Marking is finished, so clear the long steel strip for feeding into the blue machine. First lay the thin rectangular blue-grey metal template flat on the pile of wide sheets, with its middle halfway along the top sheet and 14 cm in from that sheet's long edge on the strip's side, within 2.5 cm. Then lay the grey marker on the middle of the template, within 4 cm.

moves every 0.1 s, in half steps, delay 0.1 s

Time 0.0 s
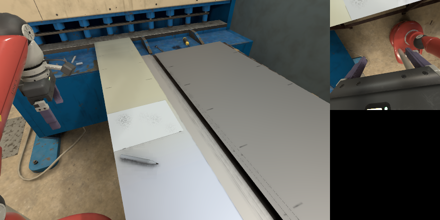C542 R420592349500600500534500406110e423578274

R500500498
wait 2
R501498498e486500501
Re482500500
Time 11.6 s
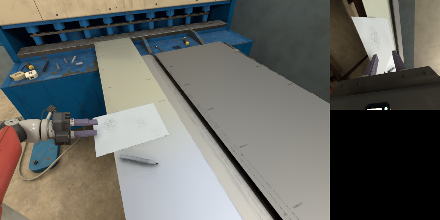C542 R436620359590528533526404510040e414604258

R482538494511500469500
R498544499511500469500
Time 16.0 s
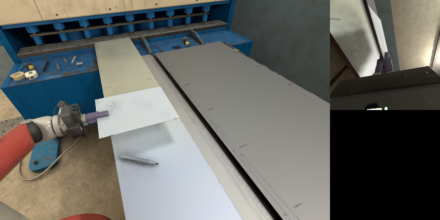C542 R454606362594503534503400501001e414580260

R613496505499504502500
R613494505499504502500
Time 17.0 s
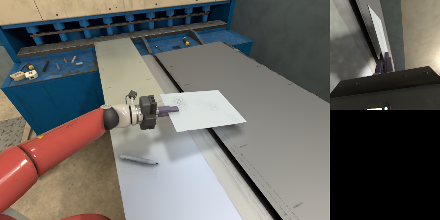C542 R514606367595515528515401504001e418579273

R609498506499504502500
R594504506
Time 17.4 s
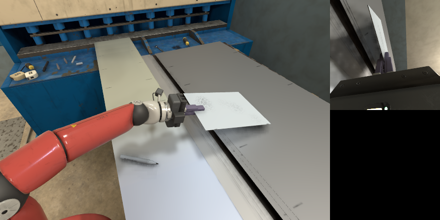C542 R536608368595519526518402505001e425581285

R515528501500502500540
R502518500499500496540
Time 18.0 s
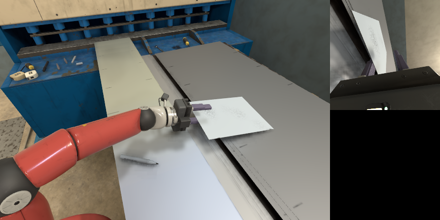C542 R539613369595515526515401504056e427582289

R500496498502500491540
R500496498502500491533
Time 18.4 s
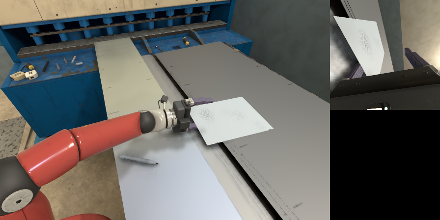C542 R539612369596509526508400503110e428582290

hold
hold
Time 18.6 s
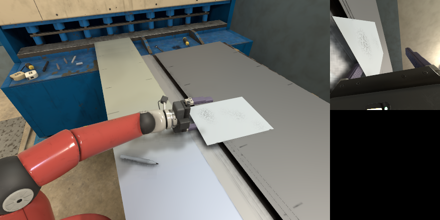C542 R539612369596507526506400502110e428582290

hold
hold
hold
R498498499
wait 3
R484496494
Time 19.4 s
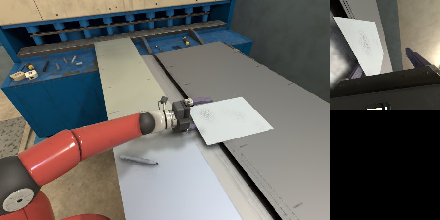C542 R539612369596507526506400502110e428582290

R469496489
R451496485
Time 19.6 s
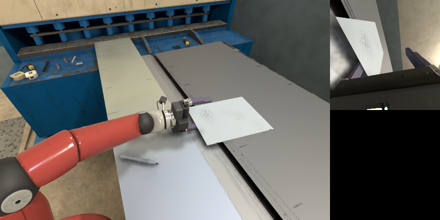C542 R537612368596507526506400502110e427582290

R447496484499500502500
R466476488497502513500
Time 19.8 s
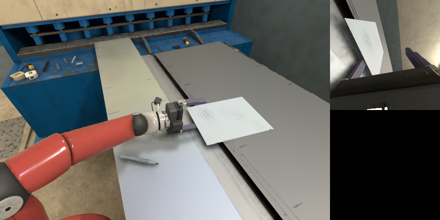C542 R532612367596507526506400502110e425581286

R499456496493502522500
R544462510494500524500
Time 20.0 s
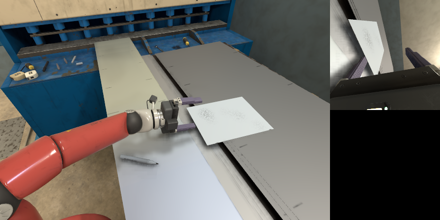C542 R529609366596513525512401503110e423580283

R579482518497498519500
R596496522496500516500e540518570
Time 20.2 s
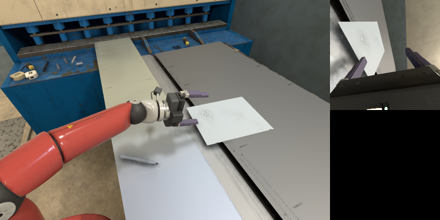C542 R535605367594522525521402506110e424580284

R589500519497500513500
R562510516498500509500
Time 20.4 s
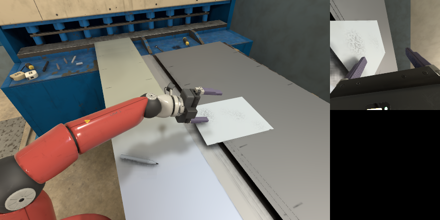C542 R545606370593527524526404507110e429582291

R540522504
R532516506
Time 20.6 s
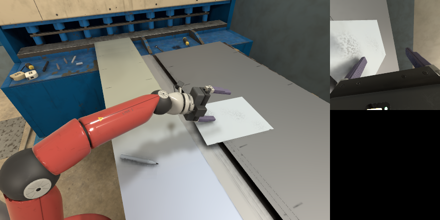C542 R551607372592530524529405508110e433584297

R539506509
R546500511
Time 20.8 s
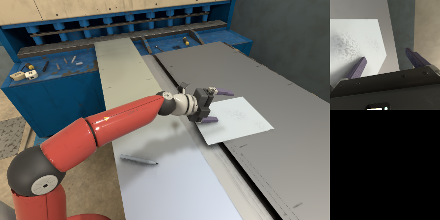C542 R555609372592530524529405508110e435585299

R548500513
R548500513
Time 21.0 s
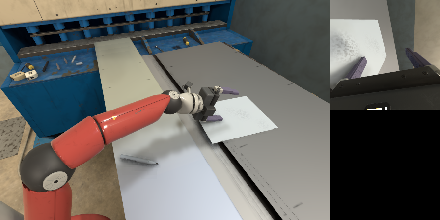C542 R560609374592530524529405508110e438587302

R548500513
R548500511
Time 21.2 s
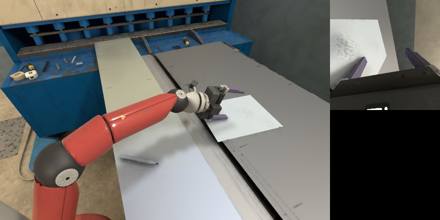C542 R565609376592530524529405508110e442589305

R544500510
R528500505
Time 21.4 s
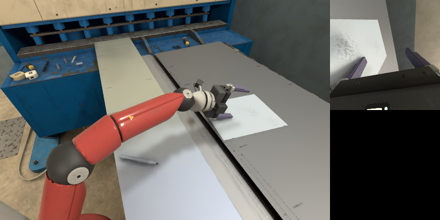C542 R570609377592530524529405508110e446592307

hold
hold
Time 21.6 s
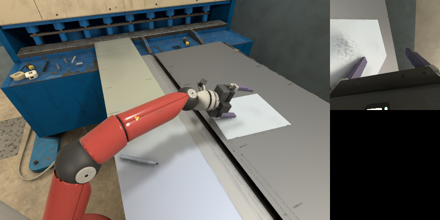C542 R572609377592530524529405508110e449593309

hold
R495482497502500500460
R488464493504504501460
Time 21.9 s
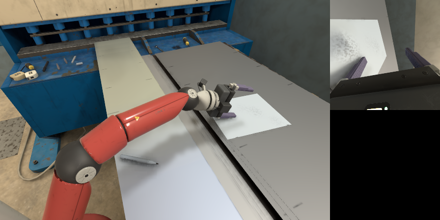C542 R572609377592530524529405507110e450593309

R467460481515512502460
R445470470526518504460
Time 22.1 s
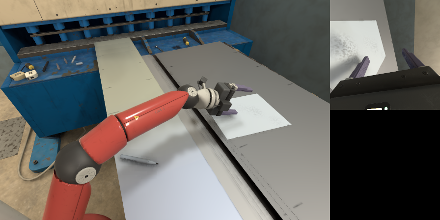C542 R571606377592530524529405506086e449593308

R436478464530522505500
R436484464531524507500
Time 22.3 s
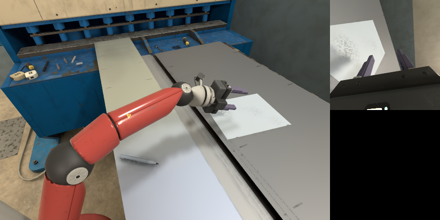C542 R566603375593529521531405496057e444590306

R436488466531524507500
R434490465531524507500
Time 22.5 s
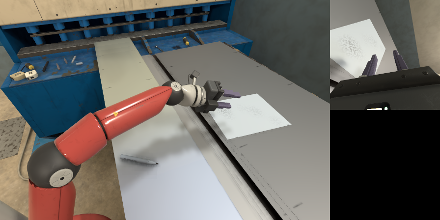C542 R559601371594529516532407482046e439588303

R431490463530524505500
R432494465530522505500
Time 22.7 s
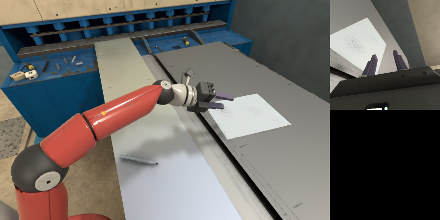C542 R552600367595530511532410469046e434585300

R432496465531522507500
R432498465531524507500
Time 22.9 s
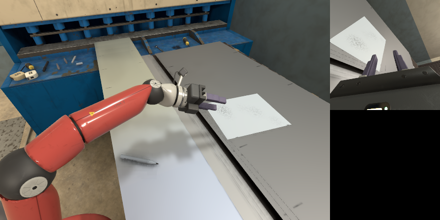C542 R545599364595530507530415457046e430583296

R430498466529524507500
R428502466531524507500
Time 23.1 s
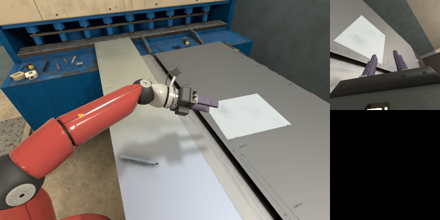C542 R538599361595532502528421445046e427582292

R425504465531524507500
R425506465531524507500
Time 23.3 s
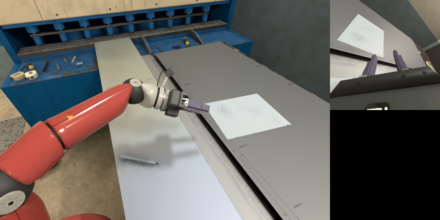C542 R530599357594534498525428435046e424581287

R426508467531524507500
R424510467531524507500
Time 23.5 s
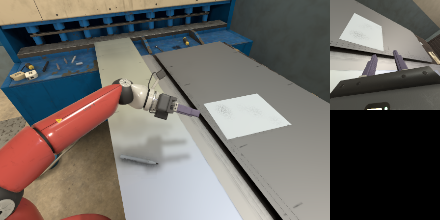C542 R523600354593537494520437425046e422580283

R422514468529522507500
R422516466529522507500
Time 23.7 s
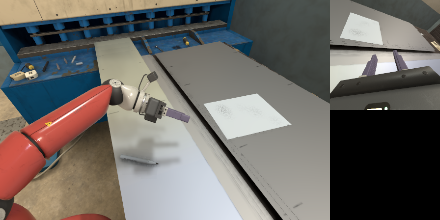C542 R515601350591540490515446417046e420580279

R422518466531524507500
R420520468531524507500
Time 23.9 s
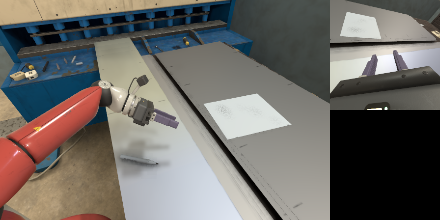C542 R507603347590543488509455411046e419580274

R418524469531524507500
R418528467531524507500
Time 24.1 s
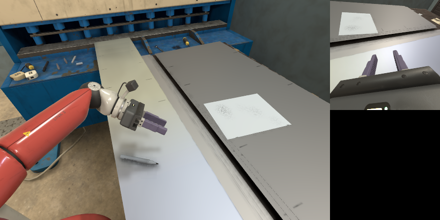C542 R498605344587546485502466406046e418580270

R416532467531524507500e499502463
R414534468531524509500
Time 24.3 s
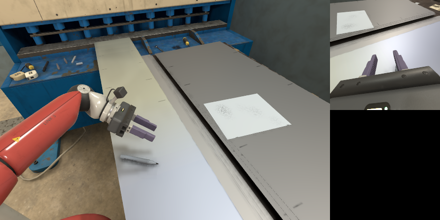C542 R490608340585550483494477403046e417580266

R412536470529522509500
R419536471527522508500
